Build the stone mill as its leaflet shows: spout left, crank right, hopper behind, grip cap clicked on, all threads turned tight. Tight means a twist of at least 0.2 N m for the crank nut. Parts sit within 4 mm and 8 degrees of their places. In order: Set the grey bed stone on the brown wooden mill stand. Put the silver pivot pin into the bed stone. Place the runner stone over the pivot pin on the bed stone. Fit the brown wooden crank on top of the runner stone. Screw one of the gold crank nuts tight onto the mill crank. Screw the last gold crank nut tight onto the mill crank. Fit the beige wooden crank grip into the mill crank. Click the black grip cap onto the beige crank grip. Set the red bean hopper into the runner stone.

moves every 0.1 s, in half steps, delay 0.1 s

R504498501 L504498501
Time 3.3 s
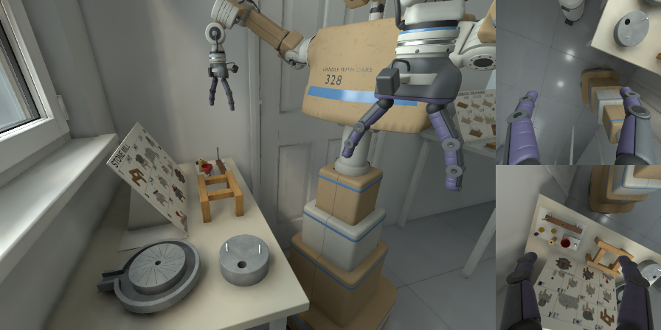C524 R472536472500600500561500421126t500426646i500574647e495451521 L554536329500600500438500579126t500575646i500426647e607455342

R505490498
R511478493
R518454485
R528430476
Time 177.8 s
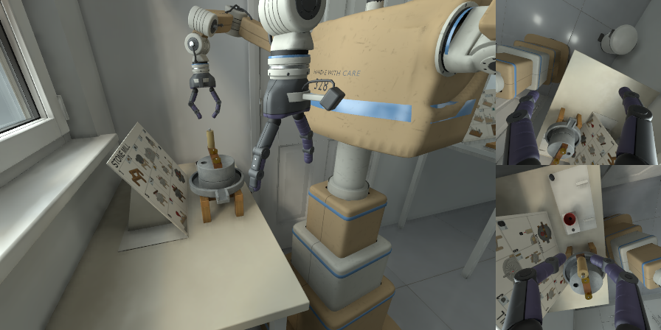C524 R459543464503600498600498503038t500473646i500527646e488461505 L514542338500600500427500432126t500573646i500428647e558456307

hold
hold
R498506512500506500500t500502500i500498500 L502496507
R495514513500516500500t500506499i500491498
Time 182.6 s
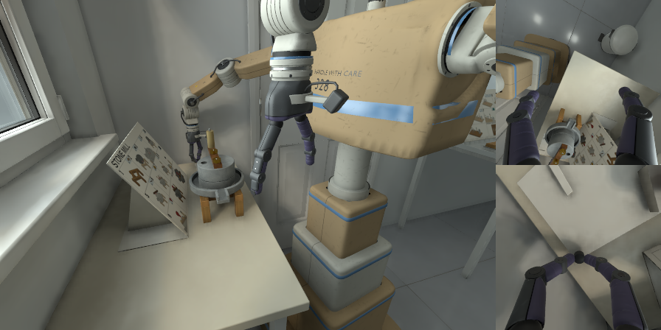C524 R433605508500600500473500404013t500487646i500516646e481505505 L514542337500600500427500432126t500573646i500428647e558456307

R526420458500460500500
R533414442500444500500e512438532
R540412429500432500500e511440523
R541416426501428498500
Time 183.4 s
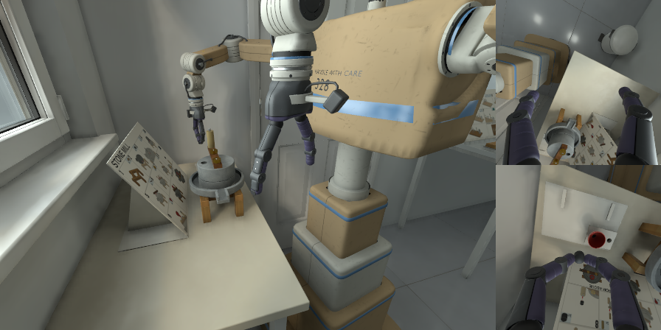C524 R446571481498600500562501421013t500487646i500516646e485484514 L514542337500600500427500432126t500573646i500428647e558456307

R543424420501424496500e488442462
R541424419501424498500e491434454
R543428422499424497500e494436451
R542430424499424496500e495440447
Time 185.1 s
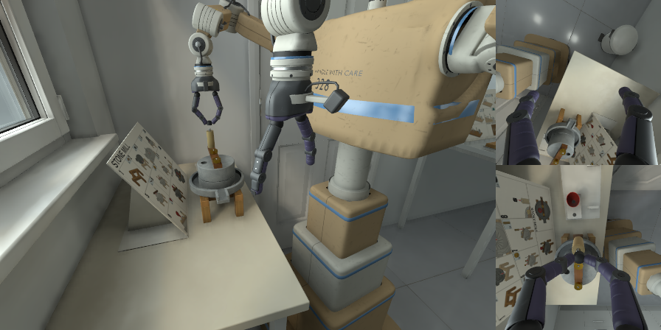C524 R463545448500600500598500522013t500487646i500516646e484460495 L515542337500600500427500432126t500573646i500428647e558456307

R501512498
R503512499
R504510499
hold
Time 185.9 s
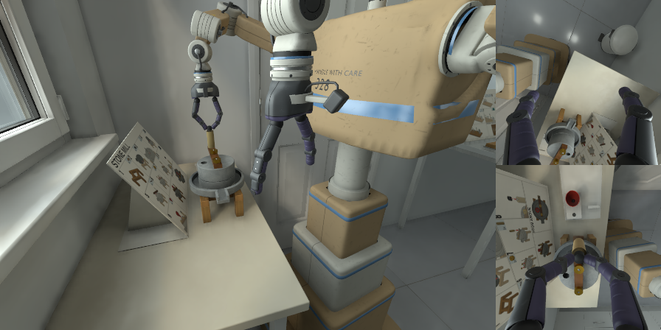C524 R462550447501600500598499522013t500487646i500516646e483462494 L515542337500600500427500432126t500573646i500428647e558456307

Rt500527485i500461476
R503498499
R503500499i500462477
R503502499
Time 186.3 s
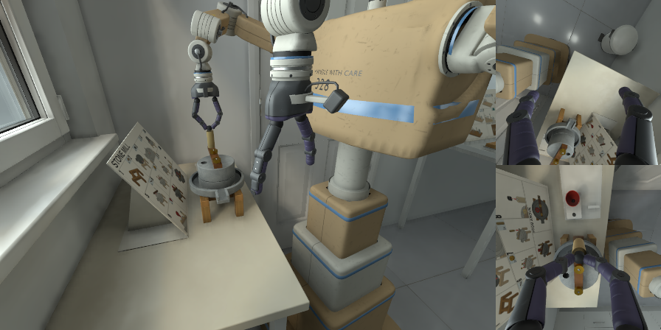C524 R462550447501600500598499522011t500487645i500515645e483462494 L515542337500600500427500432126t500573646i500428647e558456307

R503506499
R504506499
R504508501
R504510501
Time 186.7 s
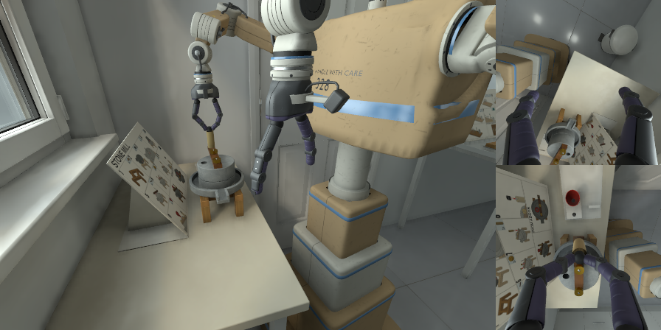C524 R462551447500600500598500522011t500488645i500515645e482463494 L515542337500600500427500432126t500573646i500428647e558456307

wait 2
R504504499t500521490i500469483
R504502499t500515494i500477490
R504498501t500510496i500483493
R504496501t500508497i500487495
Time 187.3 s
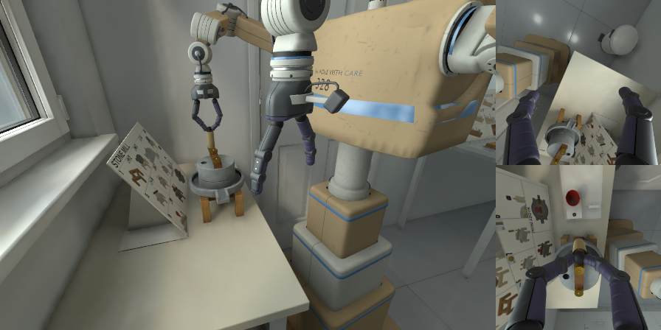C524 R462551447501600500598499522011t500487645i500515645e482463494 L515542337500600500427500432126t500573646i500428647e558456307

R504494499t500506498i500490497
R504490499t500505498i500492497
R502488501t500503499i500496499
R503488499
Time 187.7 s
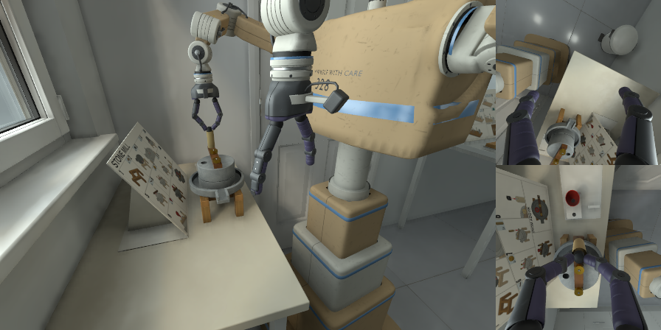C524 R462550447501600500598499522014t500486646i500516646e483463494 L514542337500600500427500432126t500573646i500428647e558456307

R504490499
hold
hold
hold
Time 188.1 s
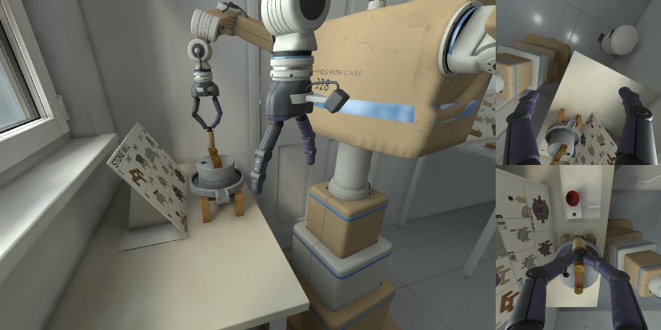C524 R462549447501600500598499522012t500487646i500515646e483462494 L515542337500600500427500432126t500573646i500428647e558456307

Ri500498499
hold
hold
R504500501
Rt500502500i500498500
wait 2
Rt500501500i500499500
Rt500500499i500500499
Rt500498500i500502500
Rt500496500i500505500
Rt500489500i500510501
Rt500488500i500511501
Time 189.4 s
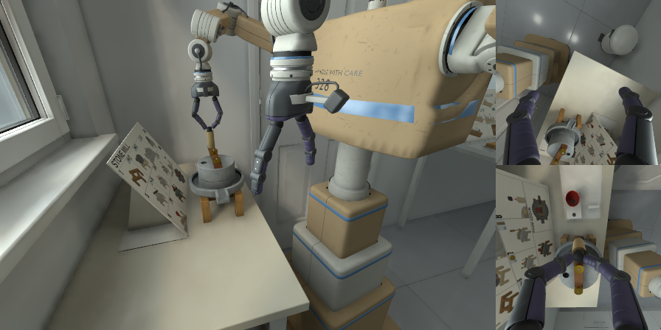C524 R463549447501600500598499522016t500484646i500516646e483462494 L515542337500600500427500432126t500573646i500428647e558456307

R503496499t500493500i500505501
hold
R503492499t500501500
R503484499
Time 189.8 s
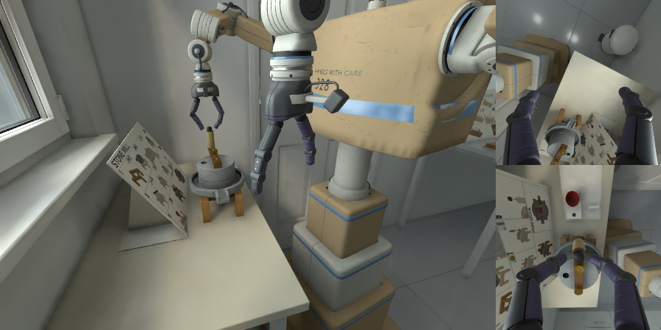C524 R463549447501600500598499522034t500474646i500525647e483462494 L515542337500600500427500432126t500573646i500428647e558456307

R504482499
R504488499
hold
hold
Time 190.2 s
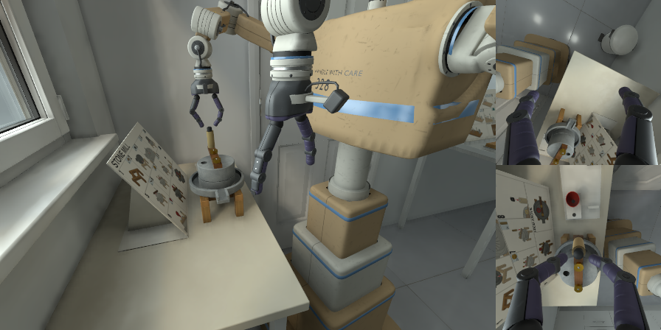C524 R463547447501600500598499522033t500475646i500524647e483461495 L515542337500600500427500432126t500573646i500428647e558456307

R501494504502508501500t500495500i500505500
R498490512502518501500t500486500i500515500
R492496523499536502500
R485506535499554502500e503510520
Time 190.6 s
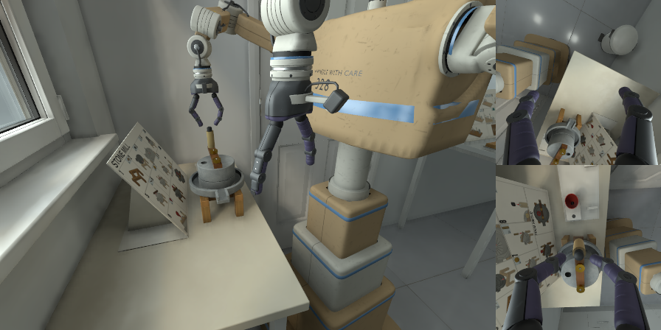C524 R462546449500600501599499516042t500470646i500529647e484461495 L514542337500600500427500432126t500573646i500428647e558456307

R482516545500566500500e502516524
R480522550500574500500e501524528
R479530552500578500500e500530530
R479538552501578503500e499532527
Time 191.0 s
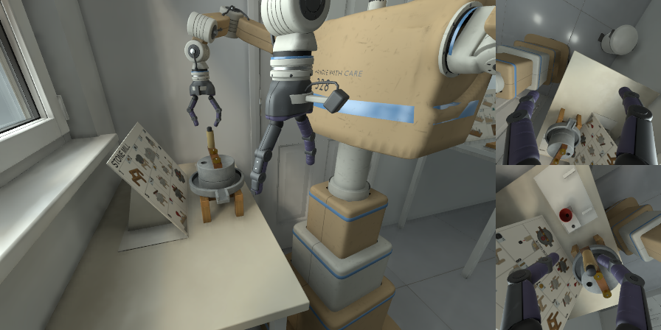C524 R458550458501600500595499469061t500461646i500539647e484465502 L515542337500600500427500432126t500573646i500428647e558456307

R480554550501576503500
R481572548501574503500
R485594543499564502500
R488606534499550502500
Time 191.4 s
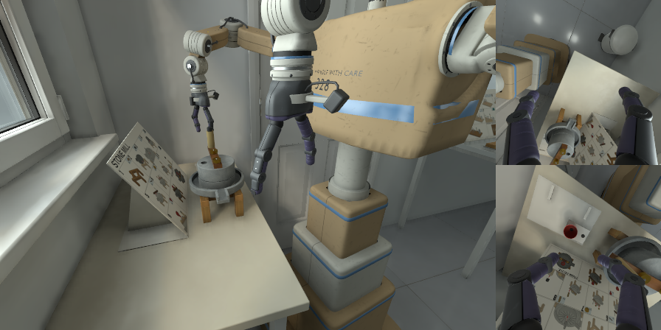C524 R453562469500600500564500423061t500461646i500539647e484473508 L515542337500600500427500432126t500573646i500428647e558456307

R492608523499532502500e487572502
R499596510501516503500e487570495
R503572503499508502500e491548490
R503544499499502502500
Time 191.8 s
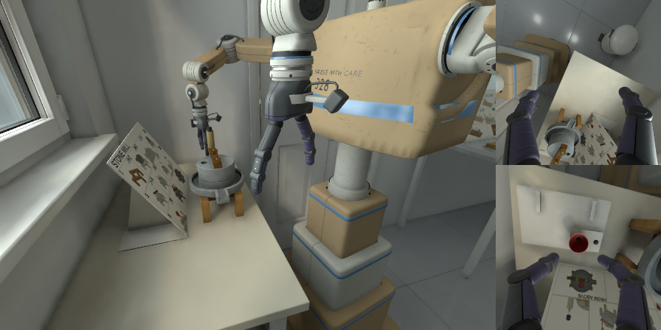C524 R450585474500600501541500409061t500461646i500539647e482488509 L514542337500600500427500432126t500573646i500428647e558456307

R503518499
hold
hold
hold
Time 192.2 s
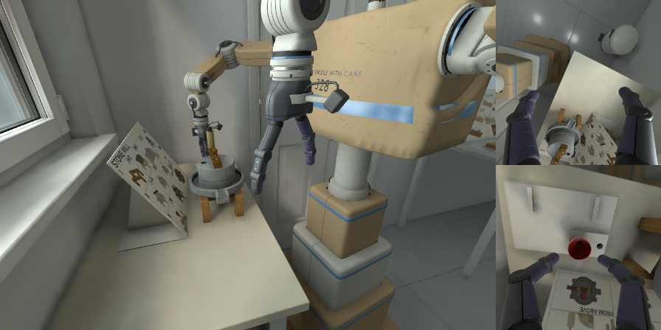C524 R450591475500600501540501408061t500461646i500539647e481491508 L515542337500600500427500432126t500573646i500428647e558456307

hold
hold
R501494496
hold
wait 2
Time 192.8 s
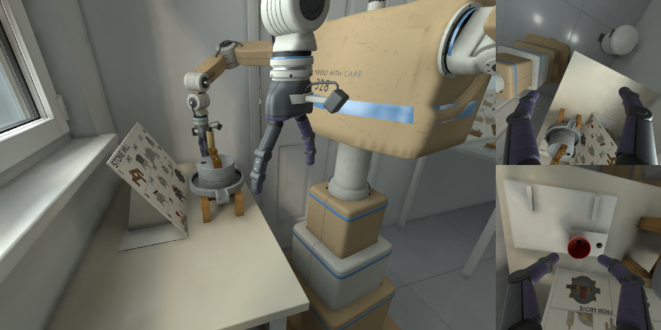C524 R450591474500600500540500408061t500461646i500539647e481491507 L515542337500600500427500432126t500573646i500428647e558456307

R506508500
R506520500
R506532500500502500500
R504538499
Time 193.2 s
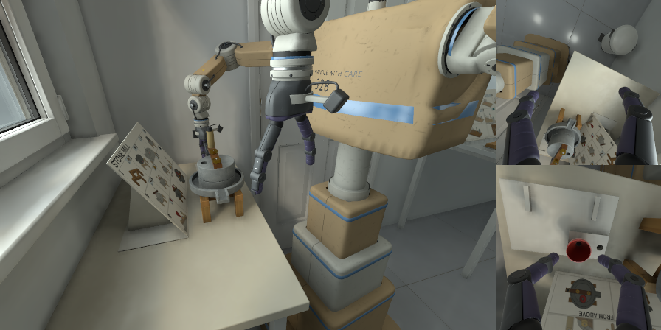C524 R451596474500600500540500408061t500461646i500539647e480493507 L515542337500600500427500432126t500573646i500428647e558456307

R504532499
R503520499
R504508499
hold
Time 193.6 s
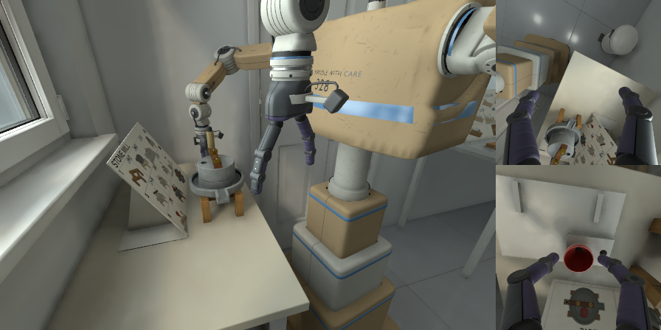C524 R451601474500600500539500408061t500461646i500539647e480496505 L514542337500600500427500432126t500573646i500428647e558456307

hold
R503496499
Rt500505500i500495500
hold
R501496498t500505500i500495500
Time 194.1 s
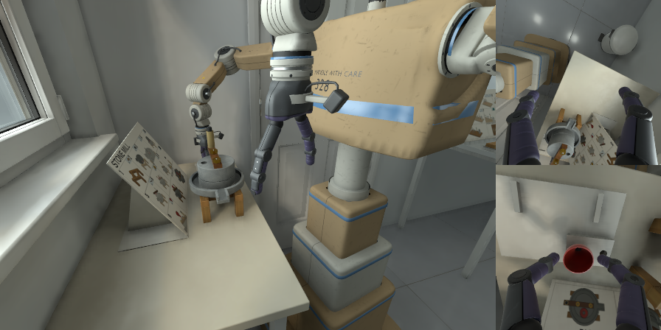C524 R451601474500600500539500408058t500463646i500537647e480496505 L514542337500600500427500432126t500573646i500428647e558456307

Rt500505500i500495500
Rt500506500i500495500
Rt500506500i500494500
Rt500506500i500494500
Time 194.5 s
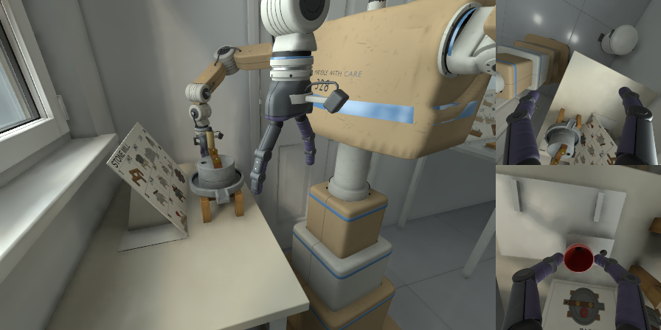C524 R451601474500600500539500408045t500470647i500531647e480496505 L515542337500600500427500432126t500573646i500428647e558456307

Rt500502499i500496499
Rt500505498i500491498
Rt500506498i500490497
R504494499t500507499
R504482499t500507499i500491498
R503466499
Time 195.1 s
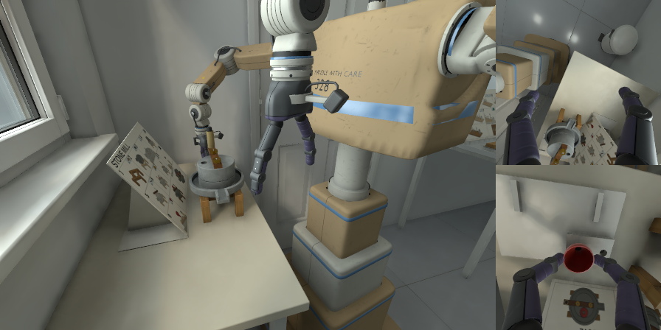C524 R451601474500600500539500408043t500471646i500530647e480496505 L514542337500600500427500432126t500573646i500428647e558456307

R500436494
R499412485
R491400465
R485400441e484448456
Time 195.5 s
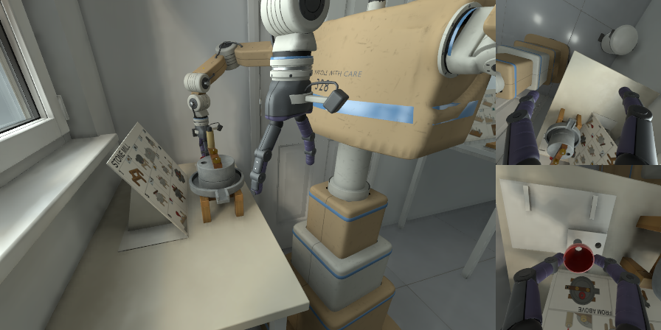C524 R450586472499600500539500408043t500471646i500530647e481488507 L515542337500600500427500432126t500573646i500428647e558456307

R479414421501502498500
R477424405
R487434400501504498500
R498434397e489454407
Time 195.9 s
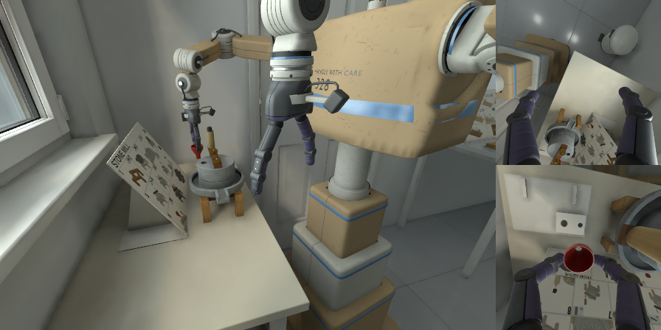C524 R445569455500600500538500408043t500471646i500530647e476479492 L514542337500600500427500432126t500573646i500428647e558456307

R519434399500502500500e498450416
R537434403500502500500e506448424
R554440407500502500500e510454429
R562450416500502500500e516456438
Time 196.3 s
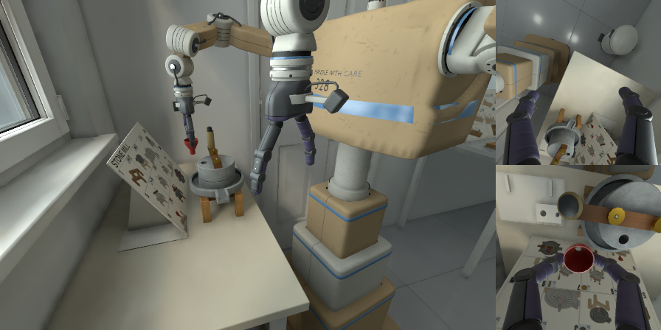C524 R448558436500600500536500407043t500471646i500530647e476471479 L514542337500600500427500432126t500573646i500428647e558456307

R560474428e513472445
R547500445498502499500
R528520468
R512526489
